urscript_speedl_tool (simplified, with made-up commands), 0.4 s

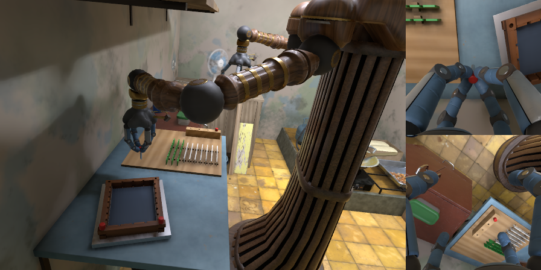R 240 368 1548, 0 100 0, -22 0 -97, 157, tips 0 -89 179, 89 0 179, 0 88 179, -88 0 179. L -215 528 945, 1 100 0, 66 0 -75, 12, tips 0 15 178, 16 0 178, 0 -17 178, -16 0 178. Base. Camera 665, 4 43 90, 100 -8 0

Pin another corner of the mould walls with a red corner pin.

right: speedl(in_tool([0.000, 0.001, 0.000, 0.00, 0.00, 0.00]), a=5)
right: rq_move(49)
right: set_thumb([0.000, 0.000, 0.000])
right: set_index([0.000, 0.000, 0.000])
right: set_middle([0.000, 0.000, 0.000])
right: set_ring([0.000, 0.000, 0.000])
left: speedl(in_tool([-0.268, 0.059, 0.006, 0.00, 0.00, 0.00]), a=5)
left: rq_move(255)
left: set_thumb([0.000, 0.000, 0.000])
left: set_index([0.000, 0.000, 0.000])
left: set_middle([0.000, 0.000, 0.000])
left: set_ring([0.000, 0.000, 0.000])
set_base([0.000, 0.000, 0.000])
